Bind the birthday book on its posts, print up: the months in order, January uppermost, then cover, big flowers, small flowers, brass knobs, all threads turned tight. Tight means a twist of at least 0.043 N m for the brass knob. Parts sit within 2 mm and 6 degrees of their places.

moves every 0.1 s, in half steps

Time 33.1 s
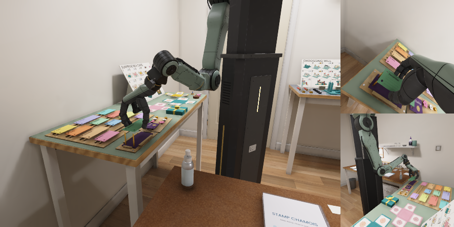C517 R465566429500600501407500536051t520521648i531592650m508592650r486552567e545532489

R496502481500498500500
hold
R501500502
hold
hold
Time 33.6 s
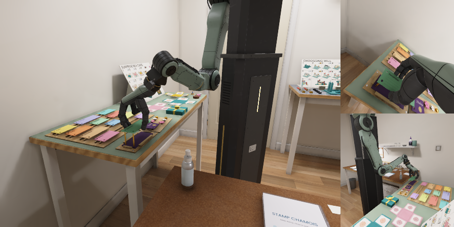C517 R465566428500600501406500535051t520521648i531592650m508592650r486552567e544531487

R498504501
R498506501
R501510502
R500512500
R500514500
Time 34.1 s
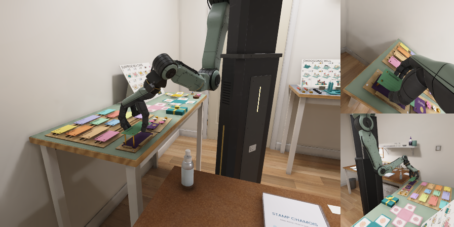C517 R464569428500600501406500535051t520521648i531592650m508592650r486552567e545531488

R500514500
hold
hold
hold
R500514500
